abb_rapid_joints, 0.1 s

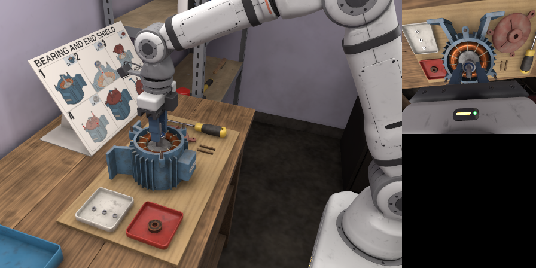R joints -9 24 94 0 62 2, 594 89 151, -1 0 -100, 13 -99 0, 31. Torso joints 395. Camera 227 622 602, 35 -74 -57, -89 -46 5
MoveAbsJ [-9.4,24.2,93.7,0.0,62.5,2.0], vmax, fine, tool0;
g_MoveTo 30.6;
Set_torso [395.0];

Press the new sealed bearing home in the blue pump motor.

MoveAbsJ [-9.4,24.1,93.6,0.0,62.7,2.0], vmax, fine, tool0;
g_MoveTo 0.1;
